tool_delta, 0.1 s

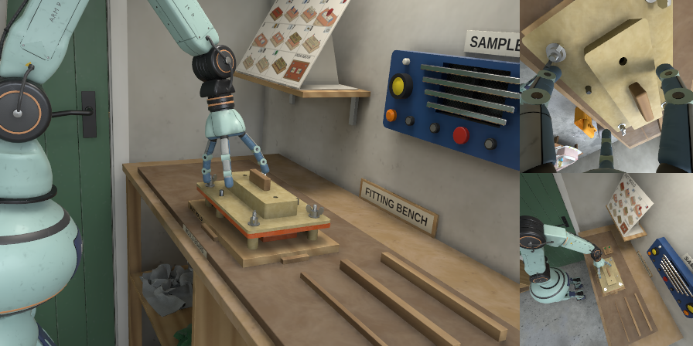R -41 341 1107, 21 97 -14, 81 -26 -52, 142, tips 0 -77 148, 71 41 147, -71 41 147. Base. Camera 475, 2 29 96, 100 -6 0

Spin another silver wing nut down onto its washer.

R511485496500500499500t500496499i500500500m501499500 B500500500
